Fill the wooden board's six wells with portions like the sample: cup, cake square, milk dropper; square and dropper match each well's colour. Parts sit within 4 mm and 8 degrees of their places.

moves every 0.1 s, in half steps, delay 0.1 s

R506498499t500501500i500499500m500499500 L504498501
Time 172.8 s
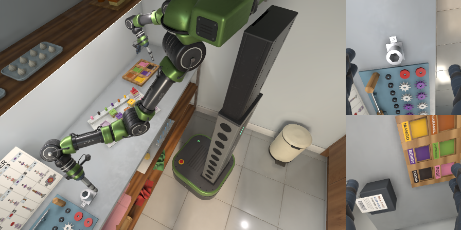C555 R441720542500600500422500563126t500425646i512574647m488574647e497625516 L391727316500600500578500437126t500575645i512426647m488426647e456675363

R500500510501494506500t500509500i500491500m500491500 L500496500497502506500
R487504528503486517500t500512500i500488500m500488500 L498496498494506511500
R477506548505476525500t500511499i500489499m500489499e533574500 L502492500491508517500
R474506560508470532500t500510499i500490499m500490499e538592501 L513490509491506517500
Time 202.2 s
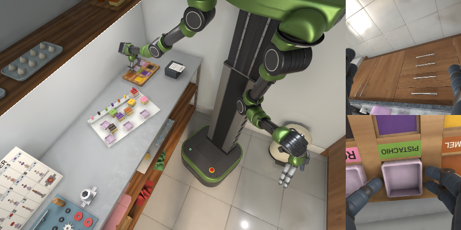C555 R412768566500600500448500414061t500460645i512538646m488539647e471682509 L634726321509590458583516553126t500575645i512426647m488426647e597707412

R485430471504504509500
R472424442508510514500
R458432413509518518500
R451446393508526522500
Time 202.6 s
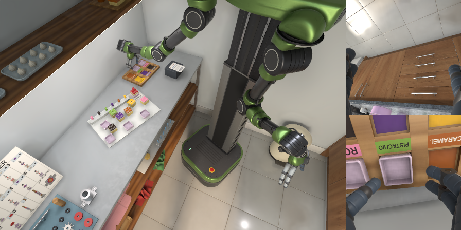C555 R409759563496600502447500415064t500459645i512540646m488539647e476688504 L634726321509590458583516553126t500575645i512426647m488426647e597707412

R449462382505536525500
R450472376503546529500
R455480373498550534500
R460486370493552537500
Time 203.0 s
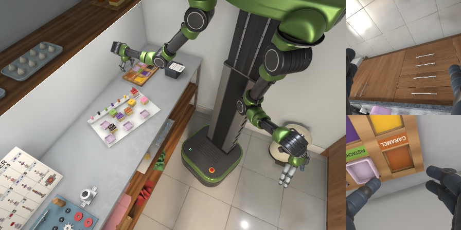C555 R400751544483598509432495427064t500459645i512540646m488540647e478692495 L634726321509590458583516553126t500575645i512426647m488426647e597707412

R468492370489552539500
R474494367483552537500
R481496366477550536500
R485498365471548533500
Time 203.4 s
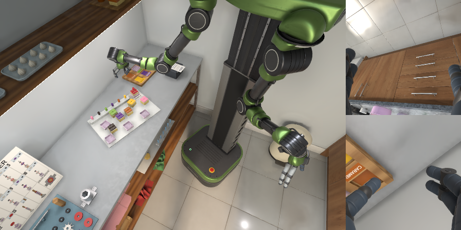C555 R393750521465593512416475452064t500459645i512540646m488540647e481696486 L634726321509590458583516553126t500575645i512426647m488426647e597707412

R491498366466546528500
R497498365463546523500
R507498365460544517500
R514498364457544514500
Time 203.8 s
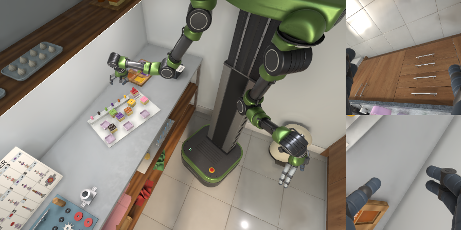C555 R390749498452587508413454483064t500459645i512540646m488540647e487700480 L634726321509590458583516553126t500575645i512426647m488426647e597707412

R520498365456544508500
R525498366455544502500
R531498369456544494500
R539500371456544487500
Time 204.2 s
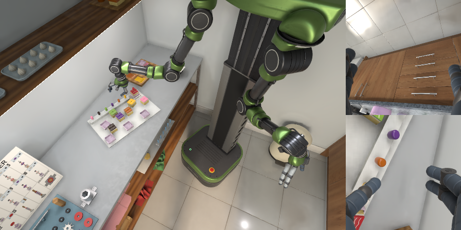C555 R393749475448585501416448518064t500459645i512540646m488540647e493702476 L634726321509590458583516553126t500575645i512426647m488426647e597707412

R544504374459544480500
R548506375462544474500
R554510376469542470500
R558514379475540469500
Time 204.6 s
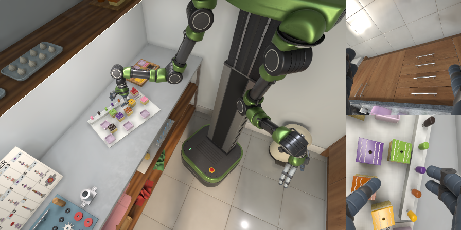C555 R400750452456589493421465550064t500459645i512540646m488540647e496704472 L634726321509590458583516553126t500575645i512426647m488426647e597707412

R560520387484532466500
R558524397490524466500
R551530416502516456500
R539536434514510450500
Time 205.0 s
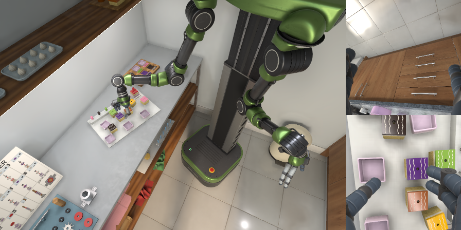C555 R410753432472595490429486569064t500459645i512540646m488540647e497704468 L634726321509590458583516553126t500575645i512426647m488426647e597707412

R527538456517504454500
R515536474512502468500
R508524489505500483500
R505510497
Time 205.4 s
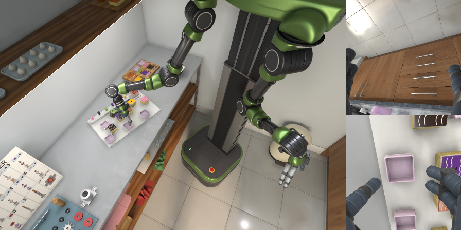C555 R416760423497600499430499571064t500459645i512540646m488540647e487699462 L634726321509590458583516553126t500575645i512426647m488426647e597707412

hold
hold
hold
hold
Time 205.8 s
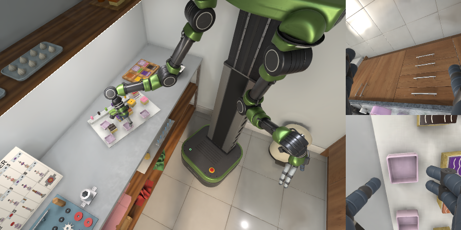C555 R416762423500600499430501571064t500459645i512540646m488540647e486698462 L634726321509590458583516553126t500575645i512426647m488426647e597707412

hold
R500498502
R500500502
hold
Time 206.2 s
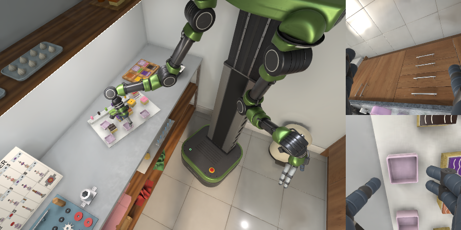C555 R416762423500600499430501571064t500459645i512540646m488540647e486698461 L634726321509590458583516553126t500575645i512426647m488426647e597707412

hold
hold
R500510500500502500500
R500524500500504500500
R502536500
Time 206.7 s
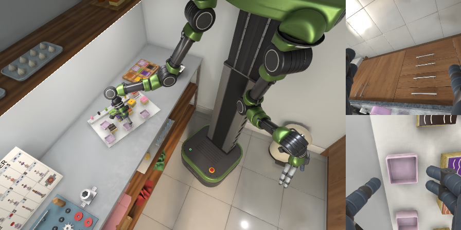C555 R416762423500600499430501571064t500459645i512540646m488540647e485698461 L634726321509590458583516553126t500575645i512426647m488426647e597707412

R502540500t500504500i500496500m500496500
R502534500t500505500i500495500m500495500
R502526500t500505500i500495500m500495500
Rt500505500i500495500m500495500
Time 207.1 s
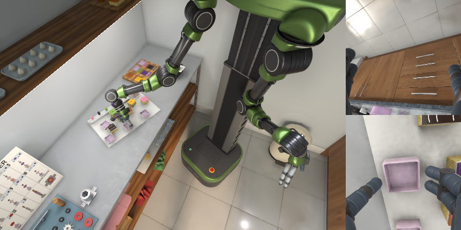C555 R416769423500600499431501572059t500462645i512537646m488537647e484698461 L634726321509590458583516553126t500575645i512426647m488426647e597707412

Rt500505500i500495500m500495500
Rt500501500i500499500m500499500
Rt500503499i500498499m500497499
Rt500504499i500497500
Rt500506499i500496500m500495499
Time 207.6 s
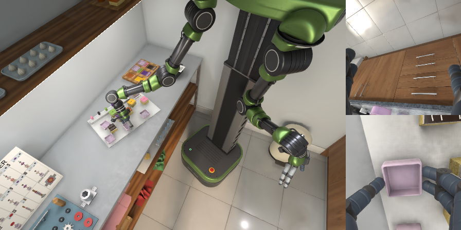C555 R416771423500600499431501572051t500465645i512534646m488533647e484697461 L634726321509590458583516553126t500575645i512426647m488426647e597707412

hold
hold
R504498501
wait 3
R501476504499500504500
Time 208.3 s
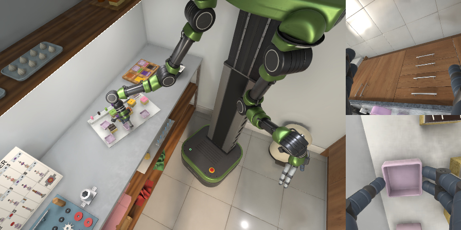C555 R416771423500600499431501572051t500466645i512533647m488533647e485698461 L634726321509590458583516553126t500575645i512426647m488426647e597707412

R502450509496500509500
R507422530492504519500
R514410556489508526500
R520414587489514524500
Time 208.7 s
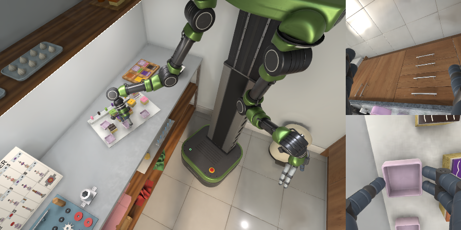C555 R416764424495600498431499573051t500466645i512533647m488533646e489700463 L634726321509590458583516553126t500575645i512426647m488426647e597707412

R524426610492520519500
R525446627495528513500
R525462635499534508500
R525476637499536504500
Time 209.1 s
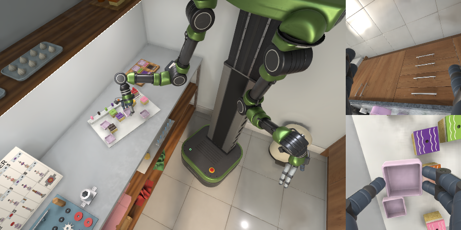C555 R419751441482598494440494580051t500466645i512533647m488533646e503706471 L634726321509590458583516553126t500575645i512426647m488426647e597707412

R524482639500538502500
R524490639500538502500
R526494639501540504500
R526498639501540504500
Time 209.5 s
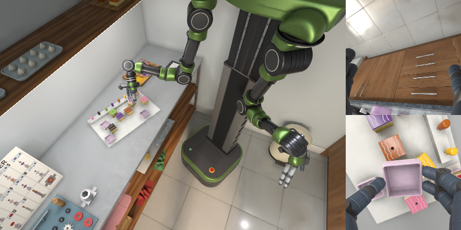C555 R423747464479598497459494591050t500466645i512533647m488533646e512708476 L634726321509590458583516553126t500575645i512426647m488426647e597707412

R526498639503540505500
R524498639501538504500
R524500639502538502500
R524500639502540500500
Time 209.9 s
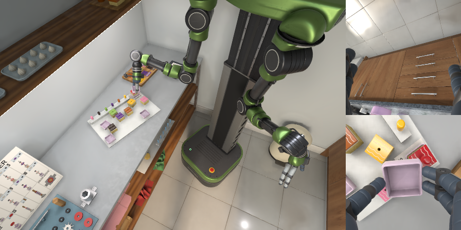C555 R427747488476597502481493598050t500466645i512533647m488533646e517709478 L634726321509590458583516553126t500575645i512426647m488426647e597707412

R524500641502540498500
R522498641501540496500
R522498641499538494500
R524500639499538494500
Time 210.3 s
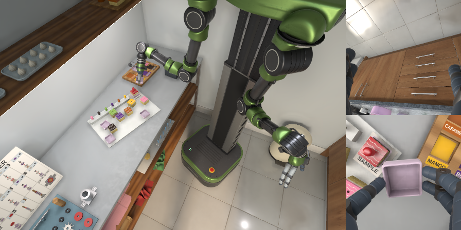C555 R431747512478597507504494600050t500466645i512533647m488533646e516708482 L634726321509590458583516553126t500575645i512426647m488426647e597707412

R524502639499538496500
R524504639497540495500
R524508639495540493500
R524514639496536491500
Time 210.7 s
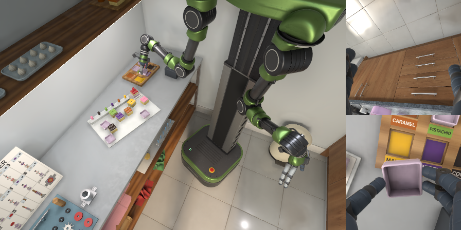C555 R435748536483598510527495596050t500466645i512533647m488533646e512707490 L634726321509590458583516553126t500575645i512426647m488426647e597707412

R523520637494532491500
R522532630494526491500
R520542618492520490500
R517552595490514488500
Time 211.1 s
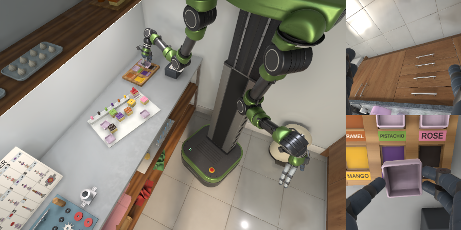C555 R439751560490599508545497589050t500466645i512533647m488533646e505702503 L634726321509590458583516553126t500575645i512426647m488426647e597707412

R511558569488508486500
R507554540488504488500
R505546517492500490500
R503528505
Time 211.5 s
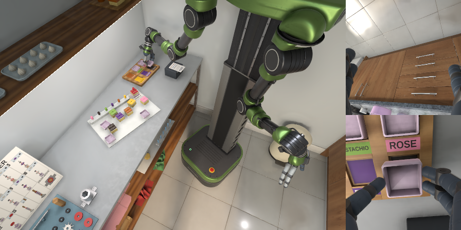C555 R441761573498600501551500586050t500466645i512533647m488533646e499694517 L634726321509590458583516553126t500575645i512426647m488426647e597707412

hold
hold
hold
hold
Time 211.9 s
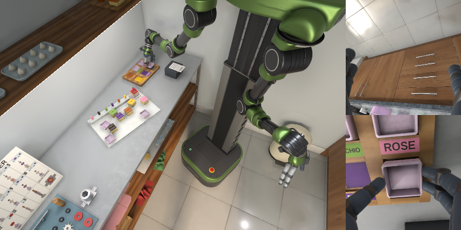C555 R441765574500600500550500586050t500466645i512533647m488533646e498692520 L634726321509590458583516553126t500575645i512426647m488426647e597707412

hold
hold
R500498498
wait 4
R502500498500502500500
R503500496
